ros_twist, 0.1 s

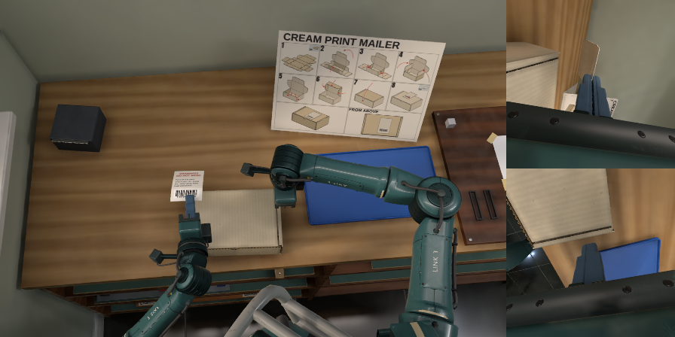R 469 -50 139, 0 0 -100, 100 -6 0, 0. L 471 173 159, 96 2 -28, 28 -3 96, 0. Base. Camera 63 62 1298, 39 -4 -92, -10 -100 0

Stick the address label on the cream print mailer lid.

right_twist: {linear: {x: 0.000, y: 0.000, z: 0.000}, angular: {x: 0.00, y: 0.00, z: 0.00}}
right_gripper: {position: 0.000}
left_twist: {linear: {x: -0.097, y: -0.203, z: 0.009}, angular: {x: 0.00, y: 0.00, z: 0.00}}
left_gripper: {position: 0.005}
cmd_vel: {linear: {x: 0.000, y: 0.000}, angular: {z: 0.00}}
